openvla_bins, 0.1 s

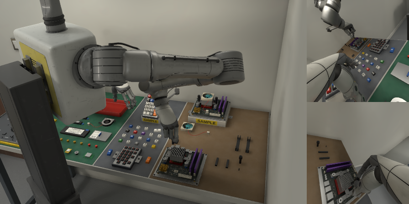R 79 155 1214, 8 87 49, 29 45 -84, 1, tips 18 39 122, 19 63 123, 7 49 68, -11 47 61. L -161 7 1485, 8 86 51, -76 -28 59, 104, tips 9 10 133, 25 -112 135, 7 -113 135, -11 -113 131. Base. Camera 880, -7 -86 -51

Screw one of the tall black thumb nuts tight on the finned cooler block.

122 136 134 126 104 114 0 128 128 128 128 128 128 128 128 128 128 128 128 128 128 128 128 128 128 255 128 128 128 128 128 128 128 128 128 128 128 128 128 128 128
